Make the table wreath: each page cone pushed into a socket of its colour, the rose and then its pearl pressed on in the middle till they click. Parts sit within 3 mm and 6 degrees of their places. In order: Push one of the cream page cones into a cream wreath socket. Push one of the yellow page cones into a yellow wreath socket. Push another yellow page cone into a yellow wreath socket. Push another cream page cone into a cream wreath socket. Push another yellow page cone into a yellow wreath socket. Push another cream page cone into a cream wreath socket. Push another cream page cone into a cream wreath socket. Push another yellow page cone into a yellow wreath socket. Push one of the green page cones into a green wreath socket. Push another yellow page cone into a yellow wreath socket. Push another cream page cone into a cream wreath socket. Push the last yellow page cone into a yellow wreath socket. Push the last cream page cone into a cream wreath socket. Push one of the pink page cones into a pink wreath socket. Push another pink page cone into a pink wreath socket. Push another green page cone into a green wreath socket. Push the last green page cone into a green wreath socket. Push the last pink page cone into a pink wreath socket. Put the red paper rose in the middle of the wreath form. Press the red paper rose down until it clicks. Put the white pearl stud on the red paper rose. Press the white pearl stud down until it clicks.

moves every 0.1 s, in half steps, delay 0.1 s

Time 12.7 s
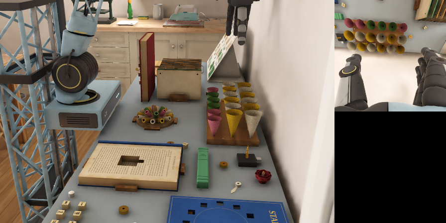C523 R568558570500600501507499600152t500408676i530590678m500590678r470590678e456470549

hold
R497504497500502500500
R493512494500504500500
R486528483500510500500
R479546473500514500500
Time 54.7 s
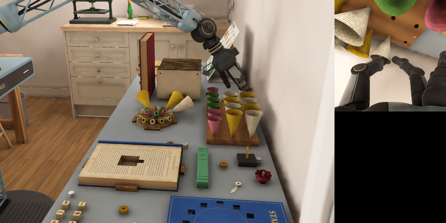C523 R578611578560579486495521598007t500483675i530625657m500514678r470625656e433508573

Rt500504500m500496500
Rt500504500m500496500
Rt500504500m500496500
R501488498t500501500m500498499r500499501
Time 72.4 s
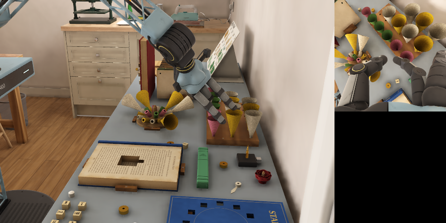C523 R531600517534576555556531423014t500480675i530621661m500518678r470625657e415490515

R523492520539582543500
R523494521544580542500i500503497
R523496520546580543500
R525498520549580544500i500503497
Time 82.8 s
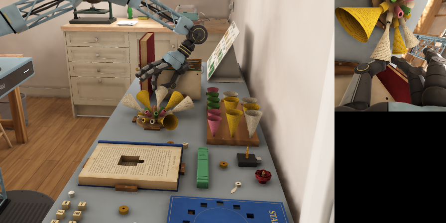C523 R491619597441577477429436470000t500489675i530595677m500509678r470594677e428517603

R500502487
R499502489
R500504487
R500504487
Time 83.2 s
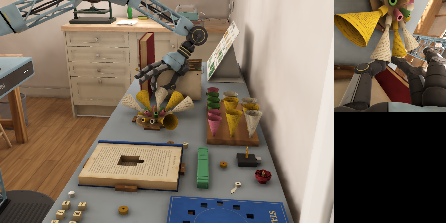C523 R490620595441577477429437470000t500489675i530595677m500509678r470594677e428516603

R500504487
R498502491
R498502493
R499500496
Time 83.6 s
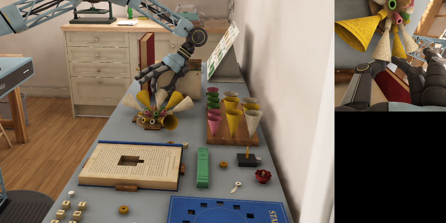C523 R490620593441577477429436470000t500489675i530595677m500509678r470594677e428516602

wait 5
R501500498
hold
hold
hold
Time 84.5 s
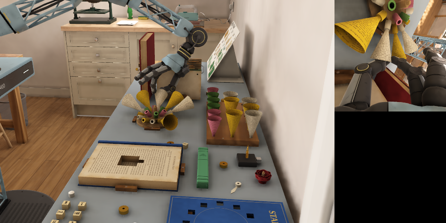C523 R490620593441577477429437470000t500489675i530595677m500509678r470594677e428516602

R499502498t500503499m500493497
R499502496t500501500m500499500
Rt500499500m500501500
hold
Rt500499500m500500499
Rt500498500m500501500
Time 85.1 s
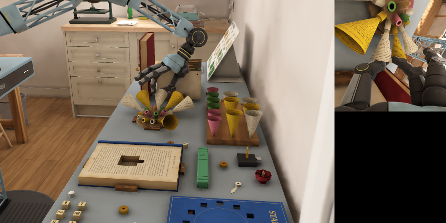C523 R490621592441577477429436470000t500488676i530595677m500511679r470594677e428516602

Rt500495500m500504500
Rt500491500i500515492m500507500r500515492
R501496502t500491500i500520488m500505500r500519489
R502492507t500496500i500521487r500520488
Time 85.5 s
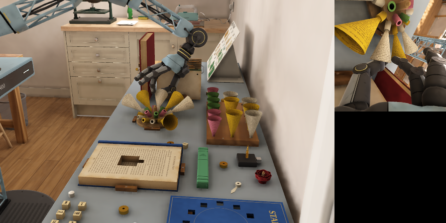C523 R490621592441577477429436470010t500483676i530601673m500516678r470601673e428516602

R506486514i500516489r500516489
R512478516502498499500i500511491r500512491
R524462509511490499500i500507494r500509493
R539448497524478497500i500503497
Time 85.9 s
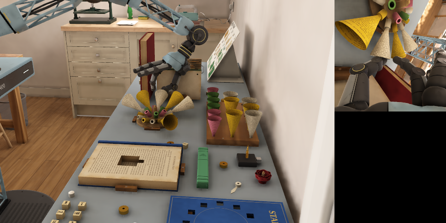C523 R492617595441578478429437468014t500480676i530621660m500517678r470621660e428516602

R551446482537456496500i500505496
R559452472547434495500
R562462468548420493500
R561468470544414492500
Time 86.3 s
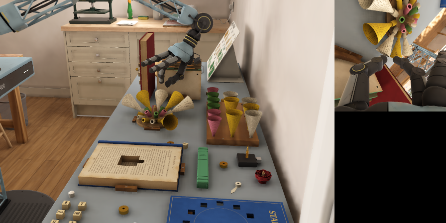C523 R503607591451585480446452431014t500480676i530624658m500517678r470625657e429510592

R557476475535412494500
R557480477531410495500
R554484479525408495500
R555484477520406496500
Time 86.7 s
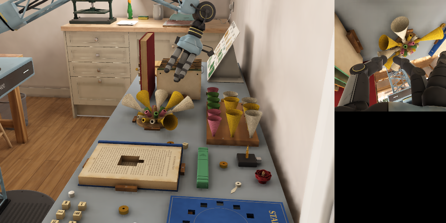C523 R515603586468592477498475403014t500480676i530625657m500517678r470625657e428505586

R554486481515404498500
R556490479510402501500
R557490477506400502500
R559492478501398502500
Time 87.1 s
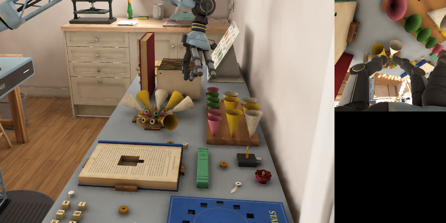C523 R527600581486594470560484421014t500480676i530625657m500517678r470625657e427502583

R559494478496398505500
R561498477491396508500
R561498477485396508500
R564502473481396509500e504498478
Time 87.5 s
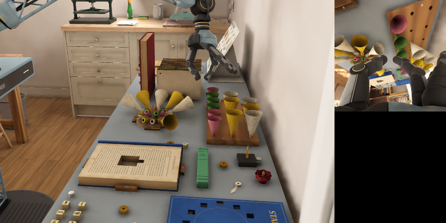C523 R540598576505593464597487481014t500480676i530625657m500517678r470625657e428500579

R567504472474398511500e506504479
R572512469467400513500
R574518468462404514500
R572526469464416514500
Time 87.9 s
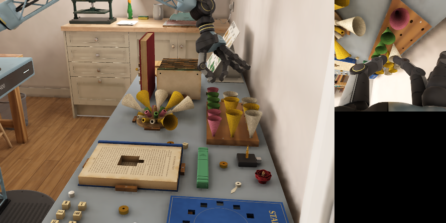C523 R554599570525587458587499550014t500480676i530625657m500517678r470625657e430504575

R563526471467432513500
R547524476474454509500
R531516486482470503500
R514510494
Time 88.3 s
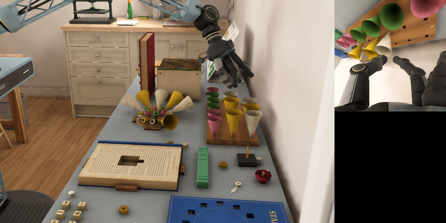C523 R566603564537581454558519579014t500480676i530625657m500517678r470625657e434510574

hold
R500502500500500500500
hold
hold
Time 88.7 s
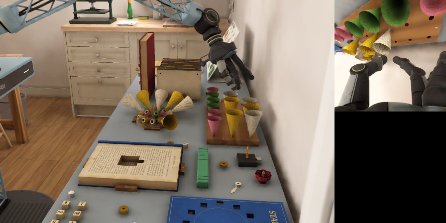C523 R567604564539580453555521581014t500480676i530625657m500517678r470625657e434511574

R498500499
R494504500501500498500
R487516502501500496500
R485524502
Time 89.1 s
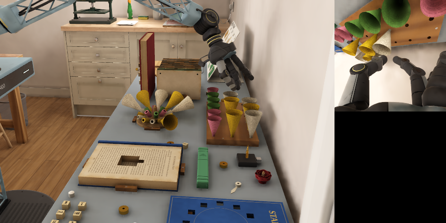C523 R566605564540579454555520581014t500480676i530625657m500517678r470625657e433509574

R490528499
R495526494t500503500m500496500
R497524495t500505500m500494500
R499514498
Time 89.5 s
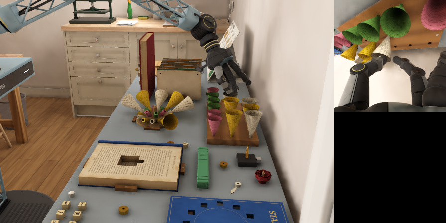C523 R564611563540579454555520581009t500482676i530625657m500515678r470625657e433510575

Rt500505500m500494500
Rt500505500m500494500
Rt500505500
Rt500502500m500498499
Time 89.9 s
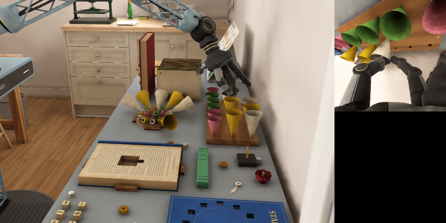C523 R564612563540579454555520581000t500486676i530625657m500509679r470625657e434510575

Rt500502499i500498501m500494497
R498494499t500505497i500495504m500490495r500496503
R498482499t500507497i500493506m500487494r500492507
R498460499501502496500t500507497i500492506r500492507
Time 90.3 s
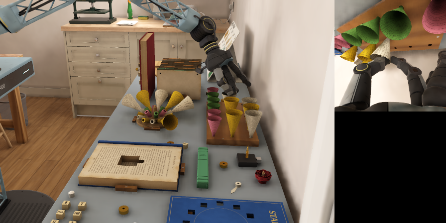C523 R564609563540579454555519581000t500487676i530620661m500508678r470620661e433509575

R494436498506504493500i500492506r500492506
R482420497519512487500i500492506r500492506
R464414494535522479500i500492505r500492505
R449418489547530474500t500507497i500492505r500492505
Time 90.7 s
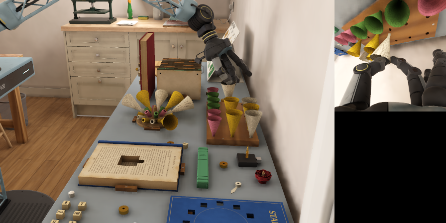C523 R561596563544581460563504578000t500487676i530611667m500508678r470611668e426496571

R431432486553534476500i500492505r500492505
R415450479556536481500i500492505r500492505
R397468473558538488500i500492505r500493504
R383482465558538494500i500492504r500496502e413414413
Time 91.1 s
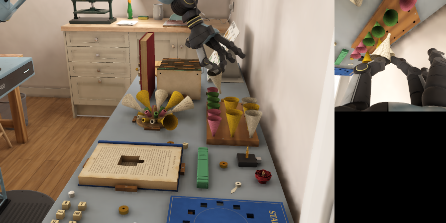C523 R542585558549585482579465551000t500487675i530600674m500508678r470601674e409475561

R375496463554536500500e416426410
R377506463549534504500r500498501
R386512468541530508500i500497501r500497501
R394516470537526509500
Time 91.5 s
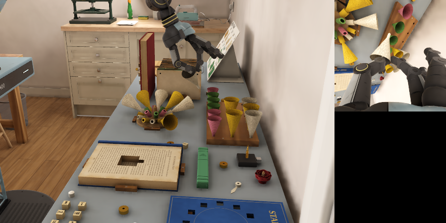C523 R519586552546589499587455519000t500487675i530595676m500508678r470598675e393461546

R400518470534524510500
R403520469533524510500r500497501
R408522472529524509500
R412522474527522508500
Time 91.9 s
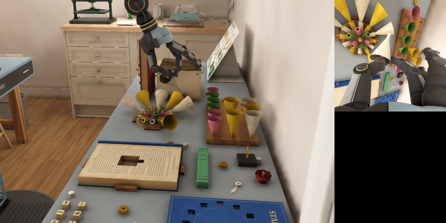C523 R499590546543590510591458495000t500487675i530594676m500508678r470595676e382456534

R413522476527522508500
R420524476525522507500
R421526478523522507500
R425526480521520506500
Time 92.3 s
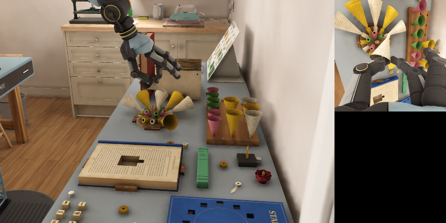C523 R485594542541589517590463477000t500487675i530594676m500508678r470595676e373454525

R425526478520522504500
R429530479520522504500
R430532481519522506500
R430536481521524506500
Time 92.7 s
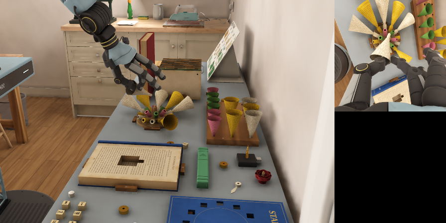C523 R471600538542588523586470458000t500487675i530594676m500508678r470595676e365453515

R430544481522530504500
R430554481522534504500
R438562484522536504500
R447568488522538504500
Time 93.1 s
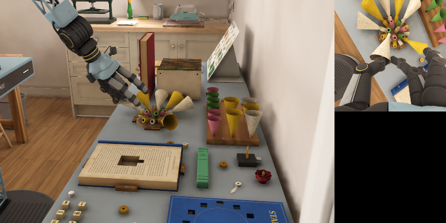C523 R457610535545586525574480436000t500487675i530594676m500508678r470595676e359459499

R461564490520534504500
R476546495514524502500
R490526497508514502500
R496510501
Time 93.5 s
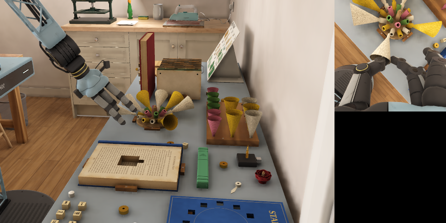C523 R451620533548584526562489422000t500487675i530594676m500508678r470595676e359469483

hold
hold
hold
hold
R501504496501500496500
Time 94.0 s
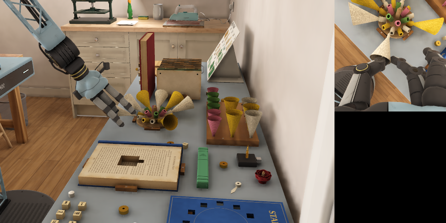C523 R451621533548584526561489422000t500487675i530594676m500508678r470595676e359469483

R502508494502500494500
R503510490502502494500
R506506495502502494500
R506504500
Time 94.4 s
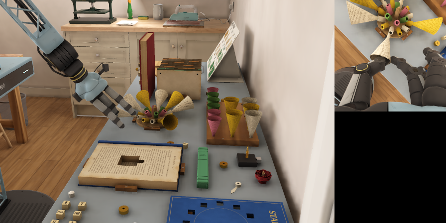C523 R452622532550582526560488421000t500487675i530594676m500508678r470595676e357474476

R508504502
R511504505
R511504505
R510504503
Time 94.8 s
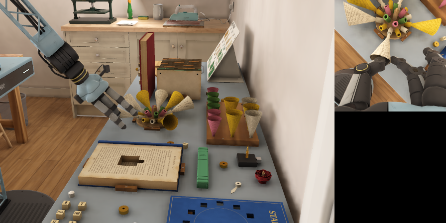C523 R454623533551582526560488421000t500487675i530594676m500508678r470595676e359475475

R510504503
R511506505
R511504505
R511504505
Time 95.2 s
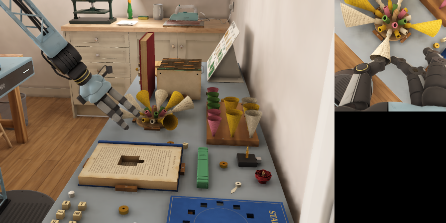C523 R456624533552582526560488421000t500487675i530594676m500508678r470595676e362476475

R509504505
R507504504
R507502504
hold
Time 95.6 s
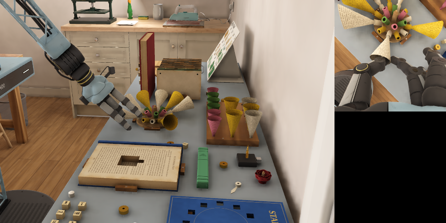C523 R458625534552582526560488421000t500487675i530594676m500508678r470595676e364477476

R502500501
hold
hold
hold
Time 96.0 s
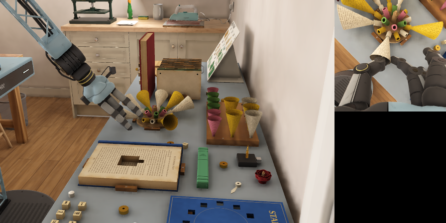C523 R458625534552582526560488421000t500488675i530594676m500508678r470595676e364477476

Rt500504499m500494498
R502500501t500501500m500499500
Rt500499500m500501500
hold
Rt500499499m500501499
Rt500498500
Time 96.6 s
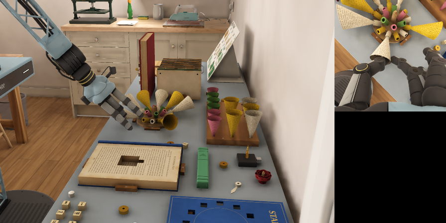C523 R458625534552582526560488421000t500486676i530594676m500510678r470595676e364477476

Rt500495500m500504500
R498500499t500492500i500514493m500508500r500514492
R489496495t500494500i500517491m500507500r500520489
R481490486502502501500t500498500i500517490r500520488
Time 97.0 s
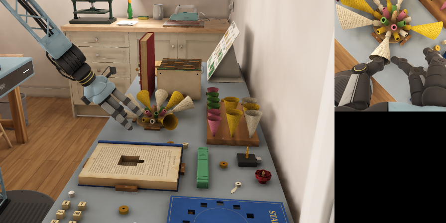C523 R458625534552582526560488421010t500481676i530601673m500515678r470601673e363477476

R478474470509512505500i500516489r500517488
R486462456518524510500i500514490r500512491
R520454456529542515500i500511492
R558454461540556520500i500506495r500504497
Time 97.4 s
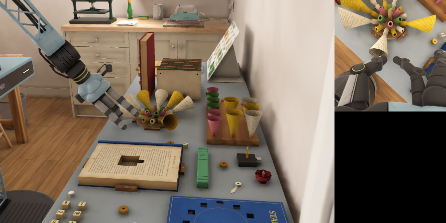C523 R456618527551581527546500411014t500480676i530623659m500518678r470624658e355471478

R582458470543560523500r500501499
R586464478539556522500
R582468483534552519500
R580472484532550518500i500502498r500502498
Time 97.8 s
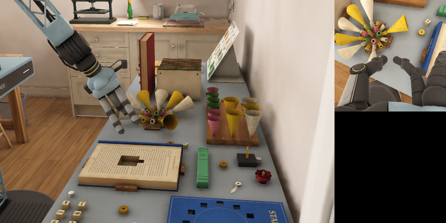C523 R470611522550581530511528405014t500480676i530623658m500518678r470623659e365465493

R578474484534548519500
R579476486534548519500
R581478487534550519500e553508539
R588478485536554519500
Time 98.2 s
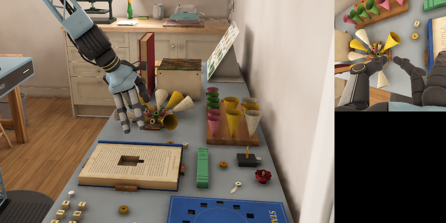C523 R486605519550580533475550417014t500480676i530623659m500518678r470623659e377464504

R594478484539556522500
R600478486543558523500
R602482487545560524500
R603482485545562524500
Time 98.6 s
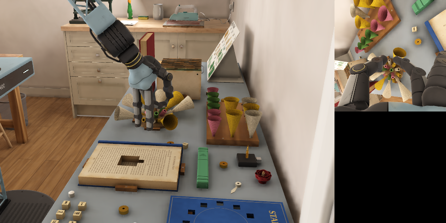C523 R506601517551578536439562451014t500480676i530623659m500518678r470623659e390469511

R606488488548564523500
R611492491551568524500
R611502491556570523500
R612514496563574521500
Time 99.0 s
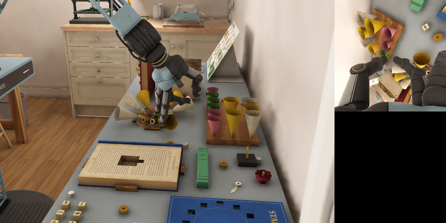C523 R530598514555573540417555513014t500480676i530623659m500518678r470623659e404479515

R602526501563572519500
R582532506558562515500
R559532505547548510500
R536524505534534504500
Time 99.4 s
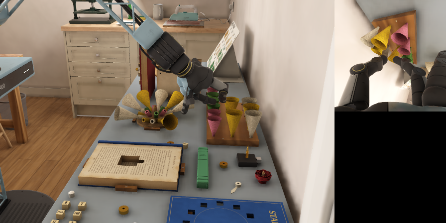C523 R547603515563565542427532560014t500480676i530623659m500518678r470623659e415491513

R520516502520520502500
R508506502508510500500
hold
hold
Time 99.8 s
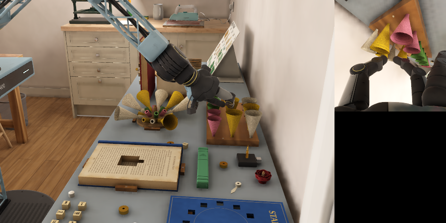C523 R551605516567561542435522573014t500480676i530623659m500518678r470623659e416494511

hold
R504510493501500498500
R507518490501500496500
R508526488
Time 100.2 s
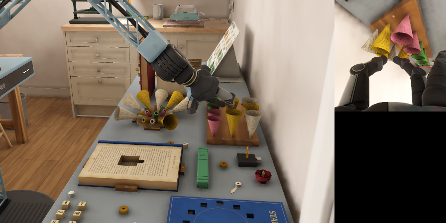C523 R552607515568560542435522573014t500480676i530623659m500518678r470623659e416496509

R506526495t500501500i500502498m500499500r500502498
R502520499t500504500m500495500
R501518498
Rt500504500m500495500
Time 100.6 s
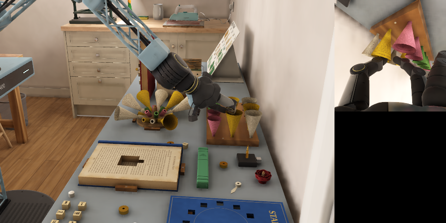C523 R553611514568560542435523573008t500483676i530622659m500514678r470622660e418499508

Rt500504500m500495500
Rt500504500m500495500
Rt500504500m500495500
Rt500504500m500496500
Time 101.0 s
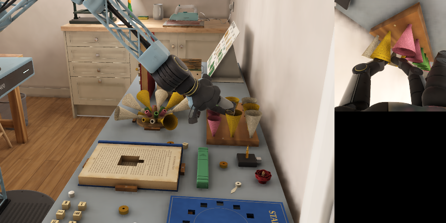C523 R552612514568560542435523573001t500486676i530622659m500510678r470622660e418499507

R500498500t500501499i500502498m500496498
R500488500t500504498i500499500m500492496r500500499
R498472499498498499500t500506497i500495504m500488494r500495504
R492444500490494497500t500507497i500493506r500492506
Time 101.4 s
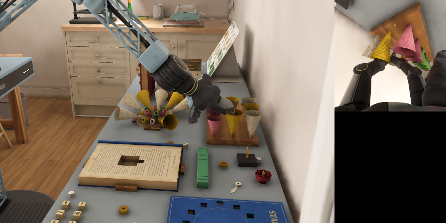C523 R553610514568560542435523573000t500487676i530619662m500509678r470620661e417498508

R479422500476488495500t500507497i500494505r500493505
R457416506450474493500i500495503r500496503
R433426513429462491500i500495503r500499501
R410444523416450496500
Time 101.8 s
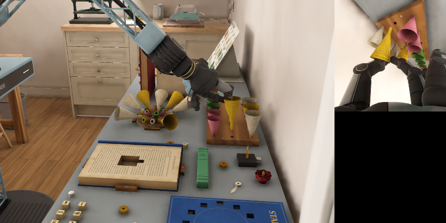C523 R546596514566566536429541557000t500487675i530609670m500508678r470607671e408482517

R388462531413442503500
R382478538420440509500
R384492540429442514500
R390502540438446519500
